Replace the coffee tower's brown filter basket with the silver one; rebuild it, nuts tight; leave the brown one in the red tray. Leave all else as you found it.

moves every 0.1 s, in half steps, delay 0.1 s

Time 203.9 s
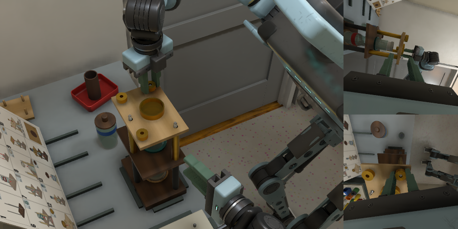C549 R488696444500600501574499568024e510639518 L509697391437500578500400501036e612716319

R501500498499448502510e475536506
R501500498499400502508
R498500499498384499500
R500500500500382500500
R499500502500382500500e489522502
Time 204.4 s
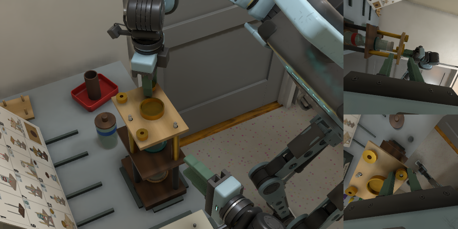C549 R488696443500600500512500599032e505646519 L509697391437500578500400501036e612715319

R500500500500382500500
R500500500500382500500e490520499
R499502502500382500500
R500500500500382500500e490520499
R500500500502382501500
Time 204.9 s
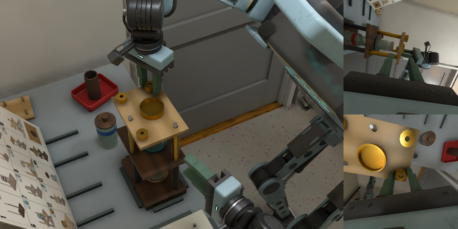C549 R488696444500600500410501543032e501654519 L509697391437500578500400501036e612715319

R500500500502384501500e491518495
R500502500500384500500
R500500500500382500500e494516500
R500500500500382500500
R500500500500382500500e494516498
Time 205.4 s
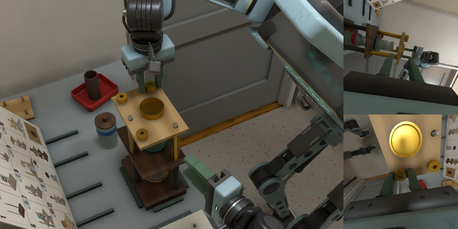C549 R488696444500600500415500447032e499658518 L509697391437500578500400501036e612715319

R500502500500382500500
R500500500499384502500e494516498
R500500500499384502500
R500500500500382500500e495514496
R500502500500390500500
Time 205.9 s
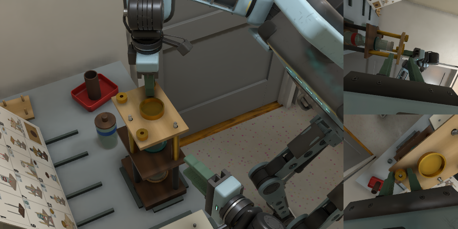C549 R488696444500600500511500401032e497663518 L509697391437500578500400501036e612716319

R500500500500432500500
hold
hold
R500500500500500500500
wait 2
R500500500500536500483e510470508
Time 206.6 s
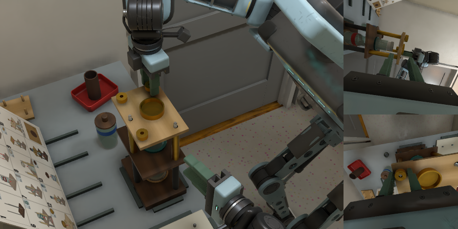C549 R488696444500600500551500414032e496665517 L509697391437500578500400501036e612716319

R500500500500572500500
R500498500500586500500e509478505
R500498500500586500500
R501498498500584500500
R501498498500584500500e506484502
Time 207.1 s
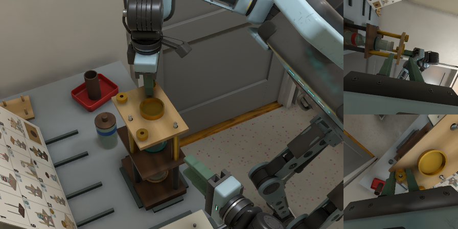C549 R488696444500600500477500403025e499659518 L509697391437500578500400501036e612716319

R501498498500586500500
R501498498500586500500
R501498498500584500500e506488502
R501498498500584500500
R501498498500586500500
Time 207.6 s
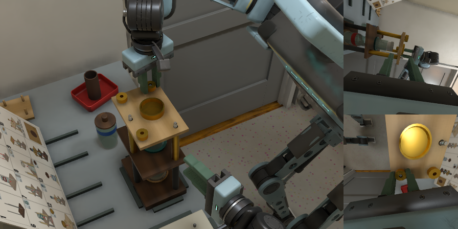C549 R488696444500600500414500450025e500656519 L509697391437500578500400501036e612716319

R501498498500586500500
R499498497500584500500
R499498496498584499500e506486500
R499498497498586499500
R499498497500586500500
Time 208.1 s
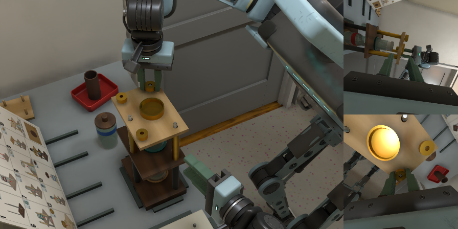C549 R488696444500600500402500521025e501653519 L509697391437500578500400501036e612716319

R499498497500586500500e508484501
R499498497500584500500
R501498498500584500500
R499498497500586500500
R499498497500586500500e497506501
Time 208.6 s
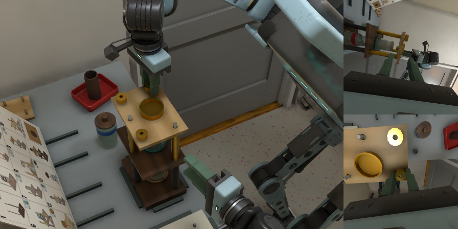C549 R488696444501600500455500589026e503649519 L509697391437500578500400501036e612716319

R499498497499582502500
R501498498500562500500
R500500500500500500500
hold
hold
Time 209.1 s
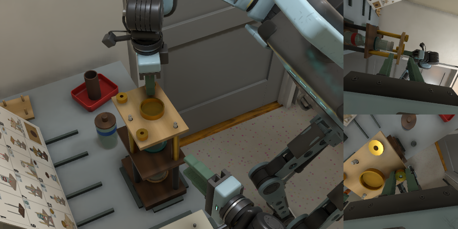C549 R488696444500600500485500599024e502651519 L509697391437500578500400501036e612716319

hold
hold
R500500500500506500500
R500500500500538500500
R501500498500568500500
R501500498499552502500e497506501
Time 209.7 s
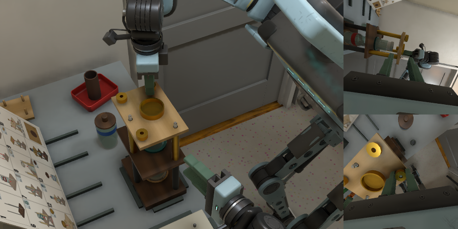C549 R488696444500600500511499599024e503650519 L509697391437500578500400501036e612716319

R501500498499522502500
R501500498498506499500
hold
R501500498498502499510
R501500498498502499509
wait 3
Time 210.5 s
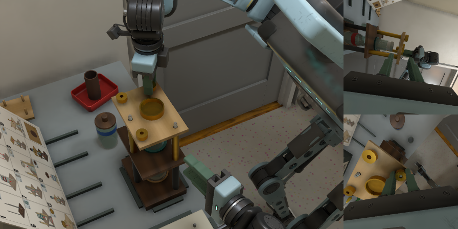C549 R488696444500600500520500598024e502651519 L509697391437500578500400501036e612716319

hold
hold
R499500502500500500500
R499496502500498500500
R499478497500486500500
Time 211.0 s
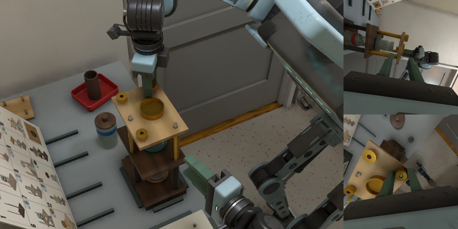C549 R488696444500600500520500598033e502651520 L509697391437500578500400501036e612716319

R499462491500468500500
R500462475500436500503
R498470455500406500500e498496449
R494482443502392501500e498500438
R493490439501388503500e495510433
